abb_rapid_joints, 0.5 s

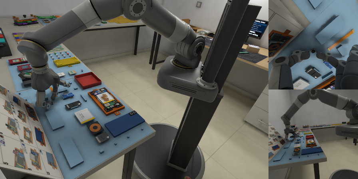R joints -52 56 -20 69 -5 70 88, 586 429 17, 2 -8 -100, 27 -96 9, 17, tips 0 -22 158, 30 123 159, 0 19 160, -30 122 159. Torso joints 703. Base. Camera 47 863 534, 25 -79 -56, -92 -37 10
MoveAbsJ [-52.3,56.4,-20.1,68.9,-4.9,69.7,87.8], vmax, fine, tool0;
g_MoveTo 17.5;
Set_thumb [0.0,-21.7,157.5];
Set_index [30.3,122.9,158.7];
Set_middle [0.0,19.1,159.9];
Set_ring [-30.3,122.4,159.1];
Set_torso [702.8];
Set_base [0.0,0.0,0.0];

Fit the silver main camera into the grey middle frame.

MoveAbsJ [-52.1,57.2,-19.9,69.0,-4.4,68.5,88.0], vmax, fine, tool0;
g_MoveTo 18.2;
Set_thumb [0.0,-21.8,157.4];
Set_index [30.3,124.7,157.4];
Set_middle [0.0,19.2,159.8];
Set_ring [-30.3,125.1,156.5];
Set_base [-0.1,0.0,0.0];
